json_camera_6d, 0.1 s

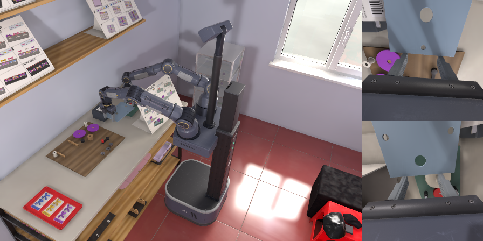R -398 -135 2217, -4 77 63, -86 -35 37, 62. L -510 -16 2063, -5 76 64, 86 36 -36, 63. Base. Camera 1441, 4 -77 -64
{"right": {"position": [-0.398, -0.135, 2.217], "rotation": [-0.507, 0.529, -0.680, -0.861, -0.352, 0.368], "gripper": 0.062}, "left": {"position": [-0.510, -0.016, 2.063], "rotation": [0.506, -0.538, 0.674, 0.861, 0.357, -0.362], "gripper": 0.063}, "base": [0.000, 0.000, 0.000]}

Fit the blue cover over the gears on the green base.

{"right": {"position": [-0.401, -0.132, 2.211], "rotation": [-0.510, 0.516, -0.689, -0.859, -0.355, 0.370], "gripper": 0.062}, "left": {"position": [-0.508, -0.019, 2.067], "rotation": [0.508, -0.553, 0.660, 0.861, 0.359, -0.361], "gripper": 0.062}, "base": [0.000, -0.007, -0.001]}
